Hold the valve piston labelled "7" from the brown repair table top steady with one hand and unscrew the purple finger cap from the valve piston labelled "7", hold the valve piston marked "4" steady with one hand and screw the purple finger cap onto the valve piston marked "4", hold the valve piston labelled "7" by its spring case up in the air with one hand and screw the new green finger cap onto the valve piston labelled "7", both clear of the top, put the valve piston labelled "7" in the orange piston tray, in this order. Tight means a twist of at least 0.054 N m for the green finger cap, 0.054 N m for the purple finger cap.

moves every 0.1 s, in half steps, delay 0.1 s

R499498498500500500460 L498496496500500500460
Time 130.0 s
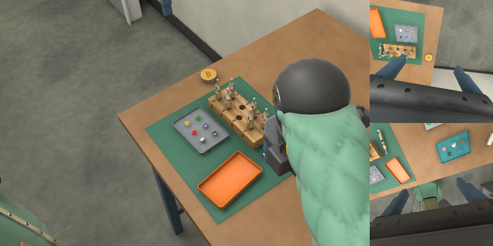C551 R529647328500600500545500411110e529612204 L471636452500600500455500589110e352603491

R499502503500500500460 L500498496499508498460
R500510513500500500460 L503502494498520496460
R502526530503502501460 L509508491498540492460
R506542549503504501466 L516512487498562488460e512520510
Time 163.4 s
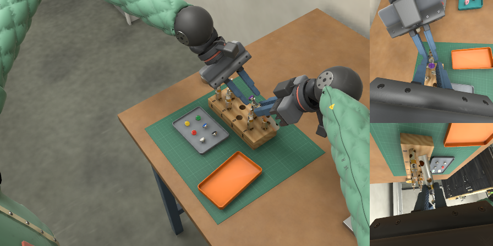C551 R526685403437567540446500416013e549650255 L523678405556574464420537452025e387622495

L500496496504506495500
L500496496526534482500e511508499
L499496498551566468500
L499496498562580463500e513518502
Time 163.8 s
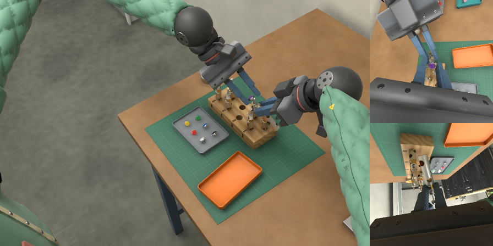C551 R526685403437567540446500416013e549650255 L523678405557574464418550473022e387623495

L498498496561580461500
L498498496563582460500e512514501
L498498496564582462500
L498496496564582462500e513512500
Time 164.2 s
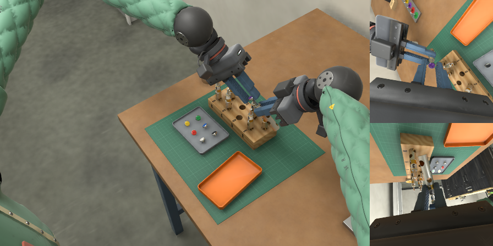C551 R526685403437567540446500416013e549650255 L523677405557574464443567548022e388625495

L499498498563582460500
L499498498563582460500e512514501
L499498498561580461500
L500496496563582460500
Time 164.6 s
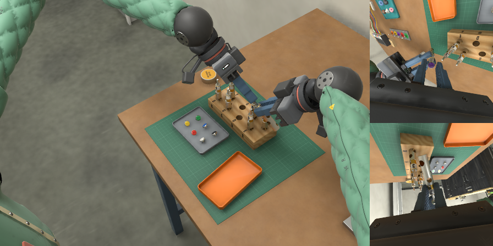C551 R526685403437567540446500416013e549650255 L523678405556574464505541591022e388628496

L498498496564582459500e512514501
L499496498563582460500
L499496498562580463500e510512502
L498498496564580462500
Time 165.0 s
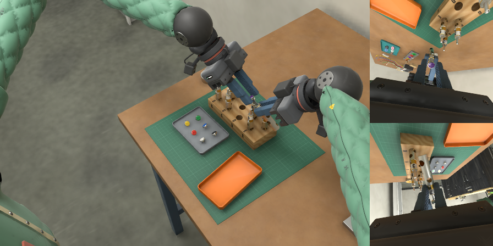C551 R526685403437567540446500416013e549650255 L523677405556574463565488575022e388630497

L500496496563582460500e512508498
L499496498563582460500
L499496498564584459500
L498498496563582460500e510514502
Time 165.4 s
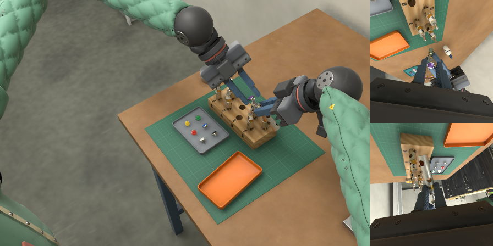C551 R526685403437567540446500416013e549650255 L523677405556574464581443510022e388632497

L498498496563582460500
L498496496563580460500e511508499
L499498498563582460500
L501496497564582462500
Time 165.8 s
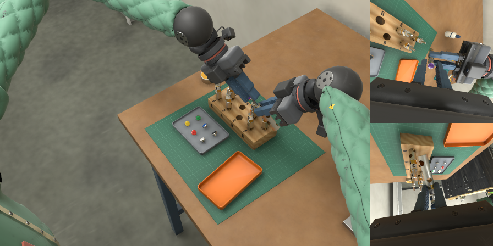C551 R526685403437567540446500416013e549650255 L523677405557574464545435438022e388633497

L499498498563582460500e512510498
L498498496563582460500
L498496496557576463500
L500496496535548477500
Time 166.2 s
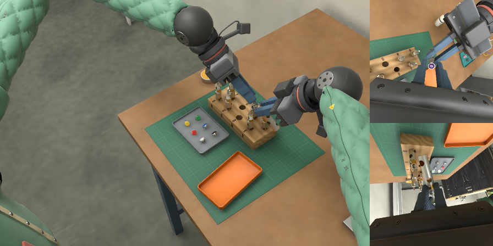C551 R526685403437567540446500416013e549650255 L523677405556574464479470407022e388635497

L499498498513516491500
Le508498498
L498496496500500500478
hold
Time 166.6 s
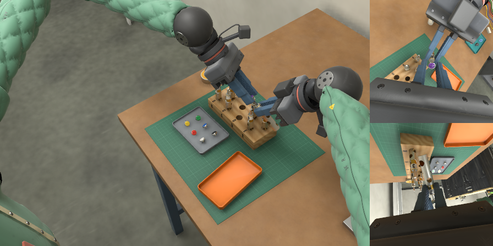C551 R526685403437567540446500416013e549650255 L523678405557574464464482408022e388634497

hold
hold
L499498498497494504500
L499498498475464518500
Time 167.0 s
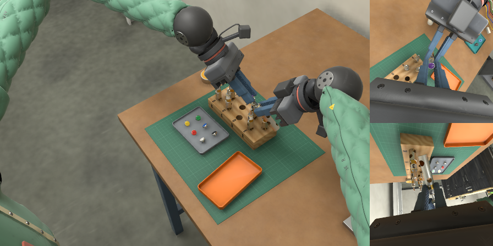C551 R526685403437567540446500416013e549650255 L523677405556574464465482408015e388634497

L500496496451434531500e511504499
L500498496440422536500e510498497
L498496496439420539500
L498496496437418540500
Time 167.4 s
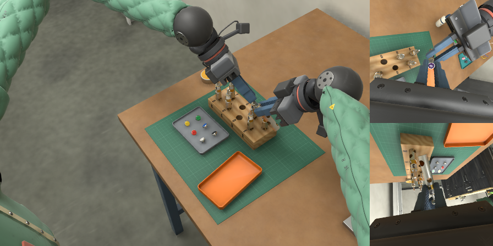C551 R526685403437567540446500416013e549650255 L523678405557574464517447417015e388633497

L501496497437416540500e511500499
L501498497437418540500e510492497
L500496496438420537500
L498496496437418540500
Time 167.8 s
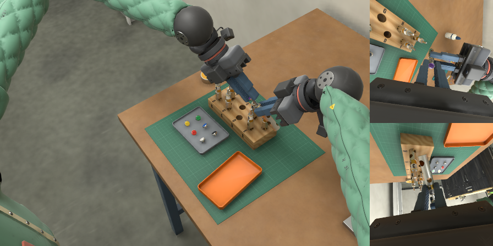C551 R526685403437567540446500416013e549650255 L523677405556574464571434476015e388631497

L498496496437418540500e512496496
L500498496436416538500
L500496496438418537500e510498497
L501496497437418540500
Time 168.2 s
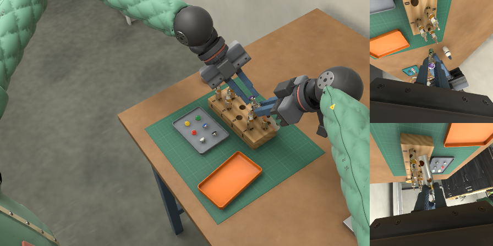C551 R526685403437567540446500416013e549650255 L523678405557574464579465551015e388630496

L501496497437418540500e512494496
L501496497438418537500
L500496496436416538500
L501496497438418537500e512496496
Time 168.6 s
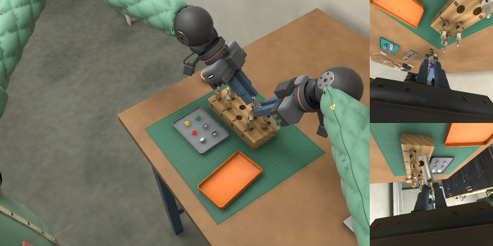C551 R526685403437567540446500416013e549650255 L523677405556575464534519592015e388628496

L501496497438418537500
L501496497438418537500e510496497
L501498497437416540500
L501496497437418540500e512492496
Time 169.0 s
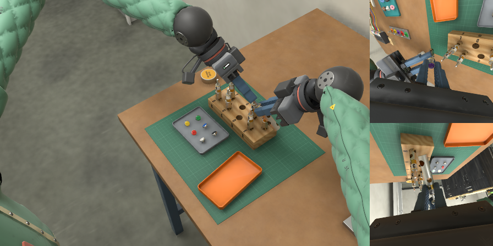C551 R526685403437567540446500416013e549650255 L523677405556574464468560573015e388626496

L501496497436418538500
L499496498438418537500
L499496498438418537500e508496498
L501496497437418540500
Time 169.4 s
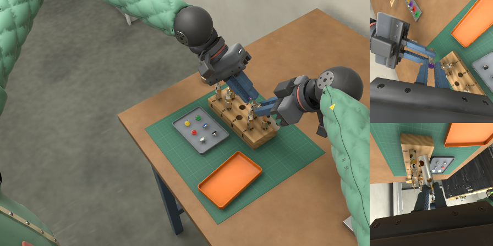C551 R526685403438567540446500416013e549650255 L523677405556574464422562506015e387624495

L501498497443424537500e512492496
L501498497464452521500
L499498498488484507500
L499496498
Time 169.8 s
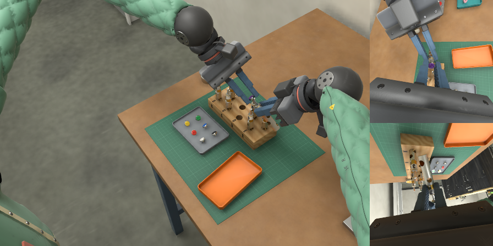C551 R526685403437567540446500416013e549650255 L523677405556574463420537453015e387622495

hold
L501496497502500499510
L501498497502500499507
hold
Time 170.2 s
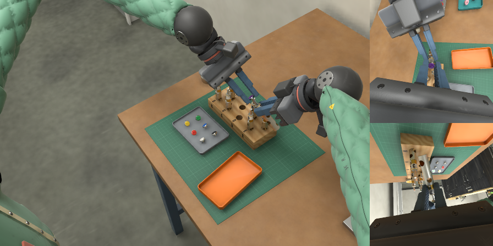C551 R526685403437567540446500416013e549650255 L523677405556574464420537452025e387622495

hold
L498496496505506497500
L498496496527534483500
L498496496549564469500e512512501
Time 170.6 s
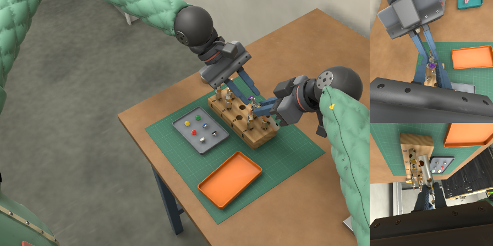C551 R526685403437567540446500416013e549650255 L523677405556574464418545465022e387623495

L499498498561580461500
L499498498563582460500e512516501
L498498496564582462500
L500496496564582462500
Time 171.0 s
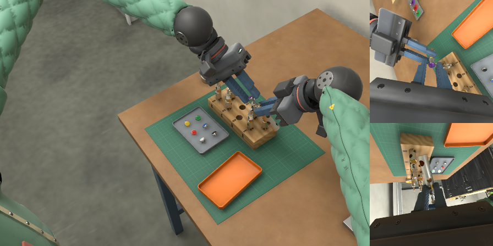C551 R526685403437567540446500416013e549650255 L523677405556574464437567539022e387625495

L500498496563582460500e513518502
L499498498563582460500
L499496498563584460500e508514503
L499496498563582460500
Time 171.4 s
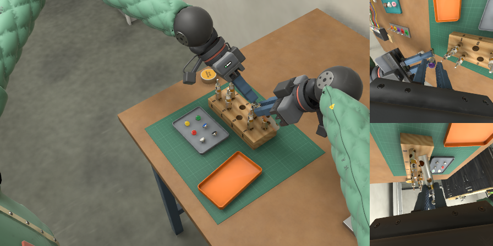C551 R526685403437567540446500416013e549650255 L523677405556574463497546589022e388628496

L498496496563580460500e511508499
L498498496565584461500
L498496496565582461500
L499498498563582460500e512516501
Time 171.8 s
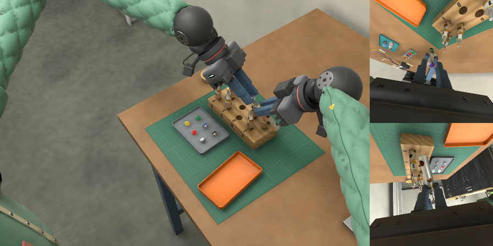C551 R526685403437567540446500416013e549650255 L523677405556574464559495581022e388629496

L499498498563582460500
L499496498561580461500e511510499
L498496496563582460500
L500496496563582460500
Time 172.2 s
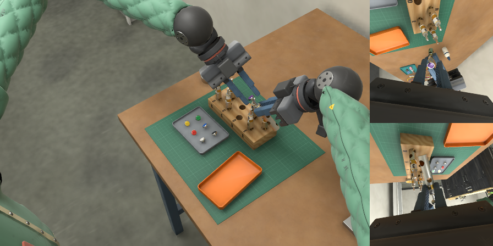C551 R526685403437567540446500416013e549650255 L523677405556574464582447520022e388631497

L500498496563582460500e513510500
L498498496565582461500
L498496496564582459500
L499498498563582460500e509512500
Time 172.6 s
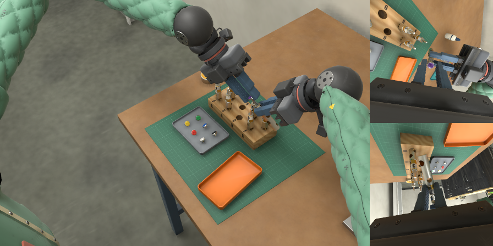C551 R526685403437567540446500416013e549650255 L523677405556574464552434446022e388633497

L499496498563582460500
L498496496561580461500
L498498496563582460500e512510498
L499498498560578464500
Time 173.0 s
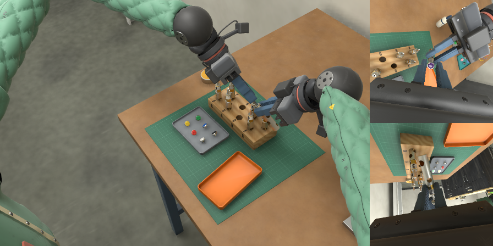C551 R526685403437567540446500416013e549650255 L523677405557574464488464407022e388634497

L501496497538548478500
L500498496511516492500
hold
L497496499500500500478
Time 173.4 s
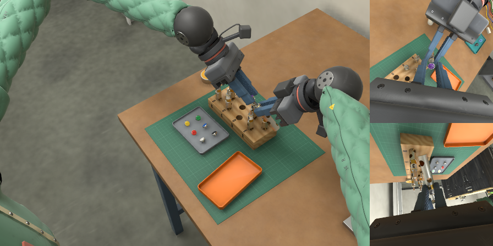C551 R526685403437567540446500416013e549650255 L523678405556574464464482408022e388634497

L499496498
hold
hold
L499498498496494502500
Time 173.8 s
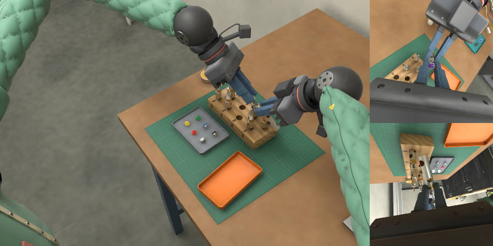C551 R526685403437567540446500416013e549650255 L523677405556574464464482408015e388634497

L499498498474466516500
L498498496451434531500e510498497
L500496496441420538500
L500496496437418540500e513494495
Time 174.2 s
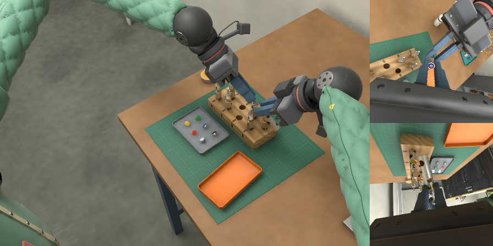C551 R526685403437567540446500416013e549650255 L523677405557574464509451413015e388633497

L500498496437418540500
L498498496437420540500
L498496496437418540500e512498496
L499496498437418540500
